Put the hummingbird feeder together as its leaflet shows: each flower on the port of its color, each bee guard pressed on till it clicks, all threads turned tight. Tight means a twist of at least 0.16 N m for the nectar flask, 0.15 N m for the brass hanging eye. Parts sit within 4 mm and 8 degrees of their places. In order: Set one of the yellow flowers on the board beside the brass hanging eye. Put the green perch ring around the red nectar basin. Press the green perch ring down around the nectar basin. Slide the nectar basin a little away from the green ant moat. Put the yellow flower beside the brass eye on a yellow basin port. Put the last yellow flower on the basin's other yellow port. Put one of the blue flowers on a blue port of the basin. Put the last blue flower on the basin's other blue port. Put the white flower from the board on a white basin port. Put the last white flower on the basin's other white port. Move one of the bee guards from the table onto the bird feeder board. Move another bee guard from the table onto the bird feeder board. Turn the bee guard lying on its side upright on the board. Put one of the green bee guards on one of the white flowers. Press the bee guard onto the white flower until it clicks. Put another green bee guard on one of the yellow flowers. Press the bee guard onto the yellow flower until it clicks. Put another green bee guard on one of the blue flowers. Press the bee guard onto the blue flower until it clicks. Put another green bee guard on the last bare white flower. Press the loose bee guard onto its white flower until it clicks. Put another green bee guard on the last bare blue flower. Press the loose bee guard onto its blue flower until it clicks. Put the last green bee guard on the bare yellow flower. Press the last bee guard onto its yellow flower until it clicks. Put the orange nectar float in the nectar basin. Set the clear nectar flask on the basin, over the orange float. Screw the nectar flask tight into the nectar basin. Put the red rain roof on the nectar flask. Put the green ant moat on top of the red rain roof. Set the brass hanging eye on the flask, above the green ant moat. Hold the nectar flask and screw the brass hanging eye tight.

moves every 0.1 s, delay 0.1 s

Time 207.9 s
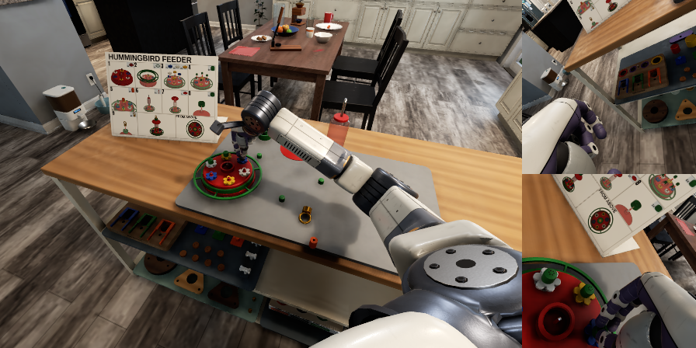C543 R485615395499600501459499591002t515539624i523554625m506558625r490540562l478539557e563596334 L372617268499600509513509401023t517480606i516427608m506456574r490460566l479461559e374553160 E467544

R500502501t500495500i500504500m500504500
R500505500t500495500i500505500m500504500
R500507500
R500506500t500497500i500503500m500501500
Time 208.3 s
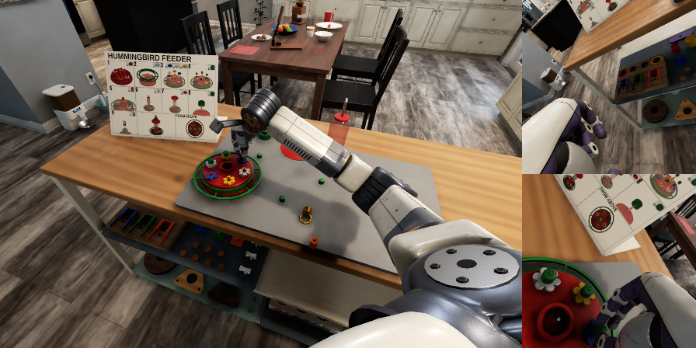C543 R485616395500600500459500591009t515535624i523557624m506561625r490540562l478539557e563596334 L372617268499600509513509401023t517480606i516427608m506456574r490460566l479461559e375553159 E467544

hold
R500501500
Ri500501501
Rt500501500i500500501
Rt500503501i500503501m500496500r500500504l500500503
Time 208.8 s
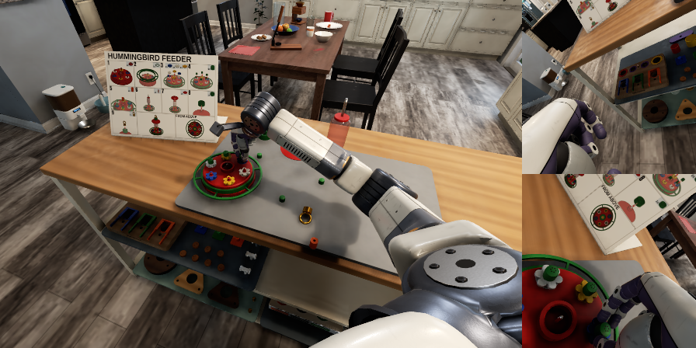C543 R485617394500600500459500591014t515532624i524561625m506562625r490540562l478539557e563597333 L372617268499600509513509401023t517480606i516427608m506456574r490460566l479461559e375553159 E467544

hold
Rt500498500m500496500
Rt500502499i500498499m500500499
Rt501508498i500495499m500497499r500500499l501500499
Rt501510497i499494498m500496498r500500497l501500497
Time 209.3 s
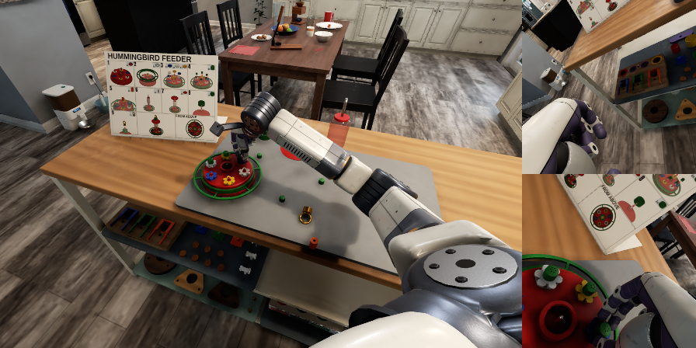C543 R485617394500600500459500591013t515533624i524562625m506560625r490540566l478539560e563597333 L372617268499600509513509401023t517480606i516427608m506456574r490460566l479461559e375553159 E467544

R500499500t500507498i500497499m500497499
R500497501t500507498i500497499m500497498r500500497l501500497
Rt501508498m500496498r500500497l501500498
Rt501510497i499496499m500495498l500500498
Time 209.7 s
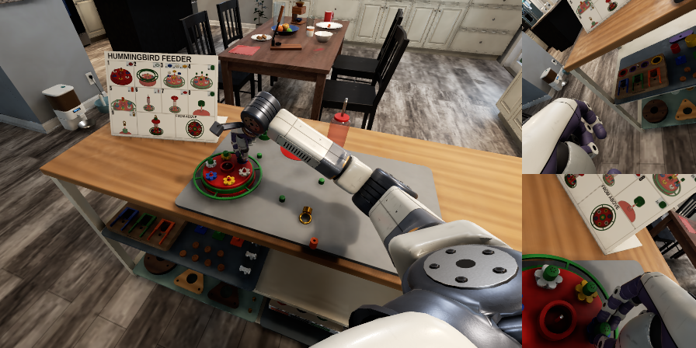C544 R485617394500600500459500591010t515535624i524560625m506559625r490540562l479539556e563596333 L372617268499600509513509401023t517480606i516427608m506456574r490460566l479461559e375553159 E467544

R500498500t501511497i499495499m500494498r500500497l500500498
Rt501512496m499493497r500500497l500500498
Rt501514495i499494498l500501498
Rr499501497l500501498
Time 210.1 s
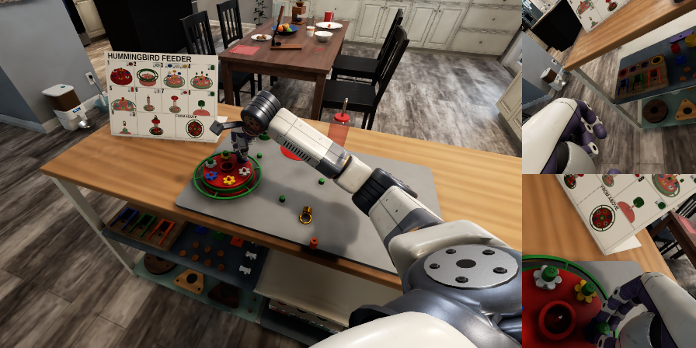C543 R485617394500600500459500591009t515535624i524560625m506559625r491540559l479539554e563596333 L372617268499600509513509401023t517480606i516427608m506456574r490460566l479461559e375553159 E467544

Ri498493497m500493497
R500497499i498493498l500501499
R500495499
R500495500r500501499l500501499
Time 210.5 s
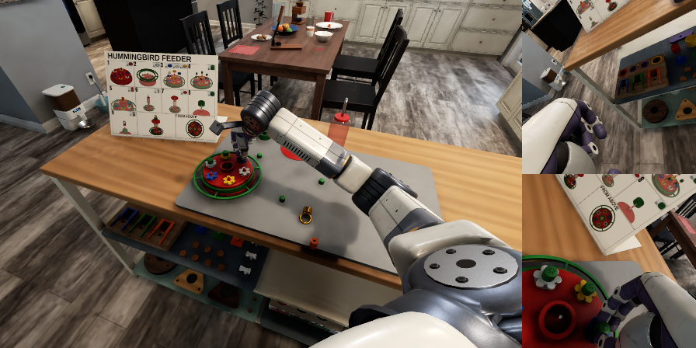C544 R485616394500600500459500591008t515536624i524560625m506558625r490541557l478541552e563596333 L372617268499600509513509401023t517480606i516427608m506456574r490460566l479461559e375553159 E467544

hold
R500498500
Rr500502499
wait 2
R501502500t500510497i499494498m500495498
R501503500t500503499i500498499m500498499
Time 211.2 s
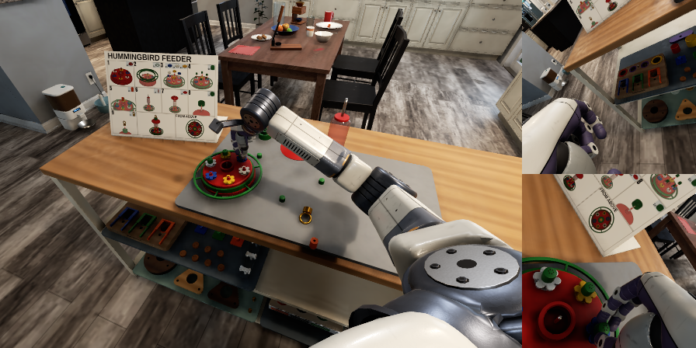C543 R485615394500600500459500591008t515536624i524560625m506558625r490543556l478541551e563596334 L372617268499600509513509401023t517480606i516427608m506456574r490460566l479461559e375553159 E467544

R500505500t500499500i500501500m500501500r500499500
R500502500t500497500i500504500m500503500
R501490499t500495500i500506500m500505500
R508478497500502500500t500492500i500508500m500509500r500500503l500500503e506489505
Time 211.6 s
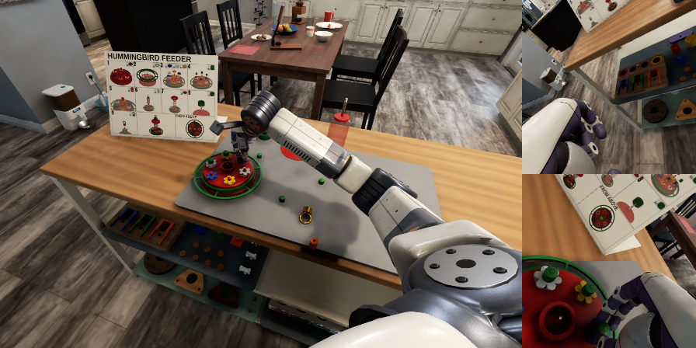C543 R485617395500600500459500591012t515534624i524561625m506560625r490542556l478541551e563596333 L372617268499600509513509401023t517480606i516427608m506456574r490460566l479461559e375553159 E467544

R528476493500507500500i500505500r500499504l500499503
R550485488500511500500m500504500r500498507l501498506
R565493485500514500500l500499504
R569497484499515500500r500500504l500500503
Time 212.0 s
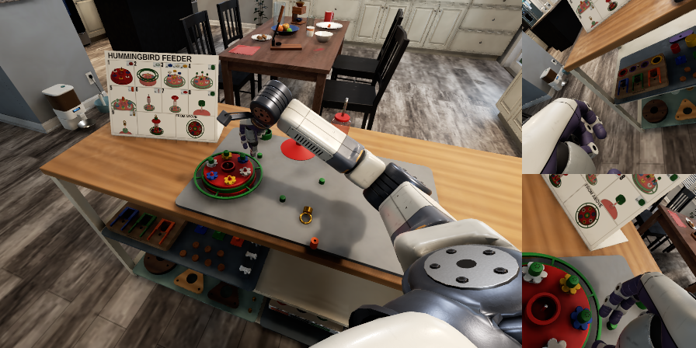C543 R498609391500600501468499595027t515526624i524568625m506568625r490541561l478540556e577592331 L373617268499600509513509401023t517480606i516427608m506456574r490460566l479461559e375553159 E467544

R571501484499516500500r500500502l500500502
R568504484499516500500r500500502
R560506485499514499500r500500502
R551506488499511499500l501500501
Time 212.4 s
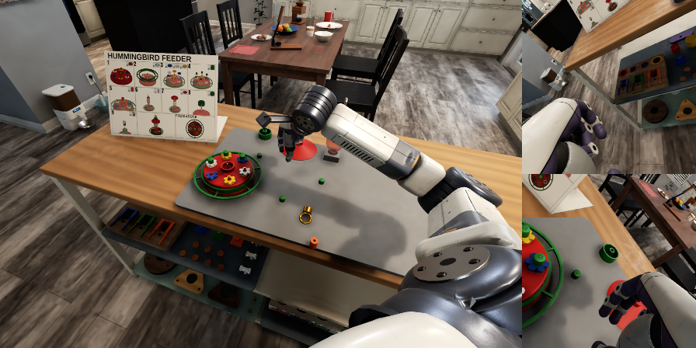C543 R521609386499600500487500599027t515526624i524568625m506568625r490540564l478540558e595586322 L372617268499600509513509401023t517480606i516427608m506456574r490460566l479461559e375553159 E467544

R545507490500510500500r500500501e542441476
R538507492500509500500l500499501e535408483
R526507493500506500500e515395494
R519507494499504500500e500408498
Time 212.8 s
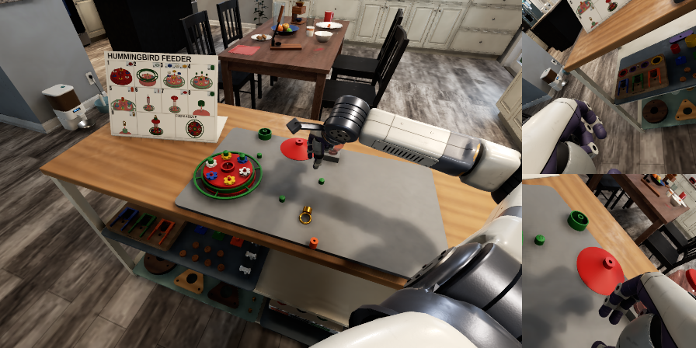C544 R539612381500600501501499600027t515526624i524568625m506568625r490540566l479539559e611563313 L372617268499600509513509401023t517480606i516427608m506456574r490460566l479461559e374553159 E467544

R519507495499505500500e494437497
R517504497e497464495
R510503498500502500500e499488497
hold
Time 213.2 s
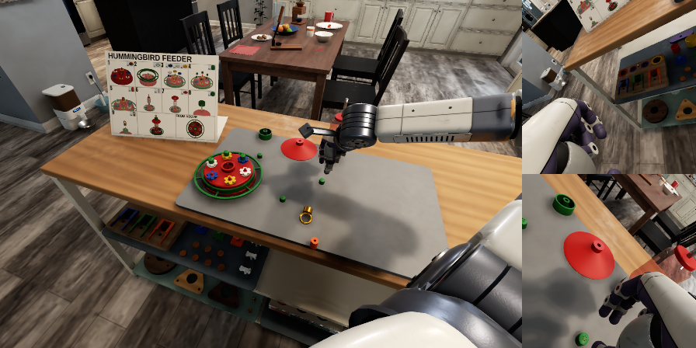C543 R547614379500600500507500600027t515526624i524568625m506568625r490540566l478539560e611535311 L373617268499600509513509401023t517480606i516427608m506456574r490460566l479461559e375553159 E467544

hold
hold
R496511500500497500500
R494522500500495500500
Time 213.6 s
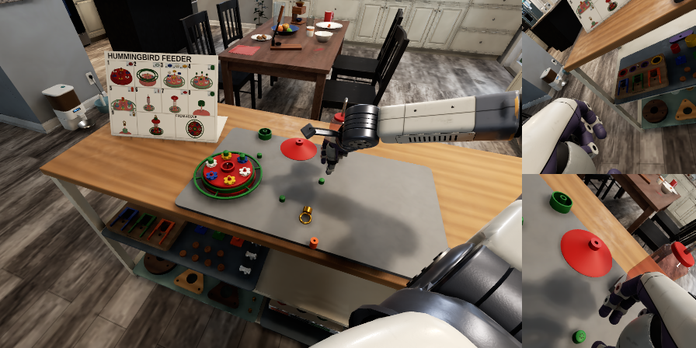C543 R547614379500600500507500600027t515526624i524568625m506568625r490540566l478539560e611535311 L373617268499600509513509401023t517480606i516427608m506456574r490460566l479461559e375553159 E467544

R495529500500495500500
R497527501
R499523500
R499518499
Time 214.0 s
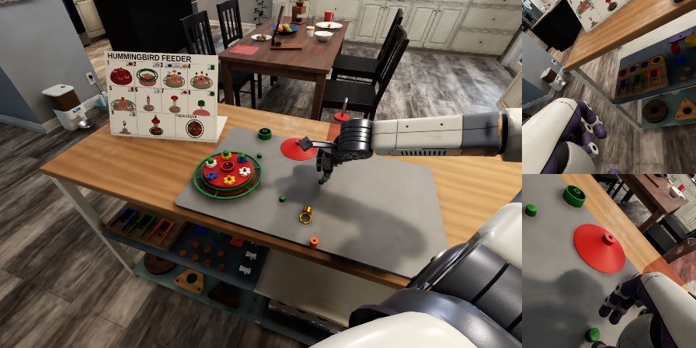C544 R545623379500600500502500600027t515526624i524568625m506568625r490540566l478539560e611546312 L372617268499600509513509401023t517480606i516427608m506456574r490460566l479461559e375553159 E467544

hold
R500505499
hold
R500500500
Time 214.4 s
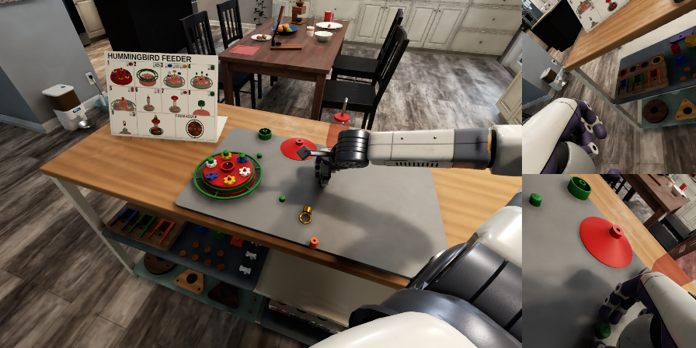C543 R545628379500600500502500600027t515526624i524568625m506568625r490540566l478539560e612551313 L372617268499600509513509401023t517480606i516427608m506456574r490460566l479461559e375553159 E467544

hold
Rt500504500i500496500m500496500
hold
R500500501i500496500m500496500
Rt500503500i500496500m500496500
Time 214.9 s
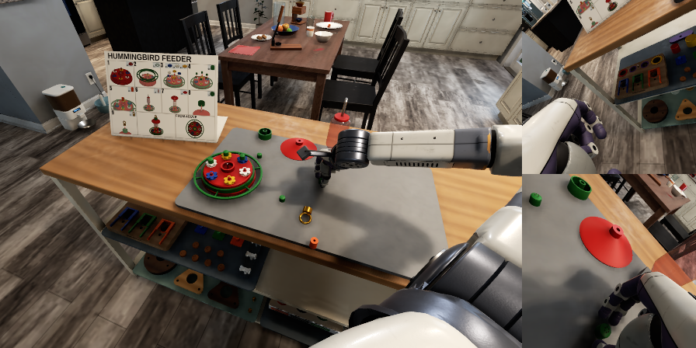C543 R545628379500600500502500600021t515529624i524565625m506565625r490540566l478539560e612551313 L372617268499600509513509401023t517480606i516427608m506456574r490460566l479461559e375553159 E467544

Rt500503500i500496500m500496500
Ri500496500m500496500
Rt500503500i500496500m500496500
Rt500503500i500496500m500496500
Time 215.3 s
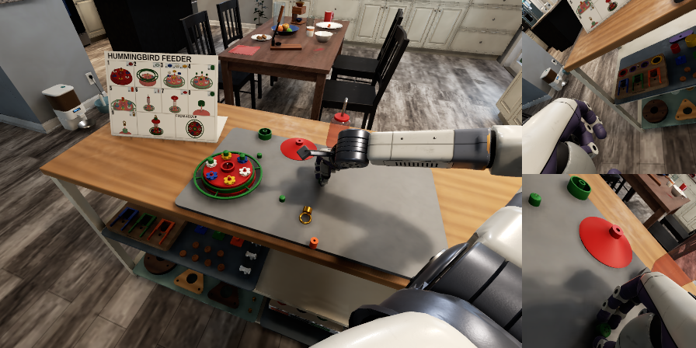C543 R545628379500600500502500600014t515532624i524561625m506561625r490540566l478539560e612552313 L372617268499600509513509401023t517480606i516427608m506456574r490460566l479461559e375553159 E467544

Rt500499500i500496500m501500500
Rt500501500i499500500m501500500
Rt500506498i499499499m500498498r500500499l501500499
Rt501511497i499497499m499495498r500500497l501500497
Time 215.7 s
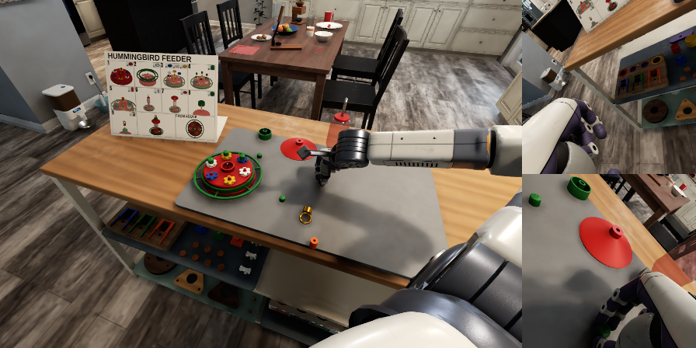C543 R545628379500600500502500600013t515531624i524558626m507560625r490540566l478539560e612552313 L372617268499600509513509401023t517480606i516427608m506456574r490460566l479461559e375553159 E467544

R499495500t501509497
R497488500500499500500t501508498r500500497
R485478500500496500500i499496498r500500497l501501497
R467472500500491500500e495557501
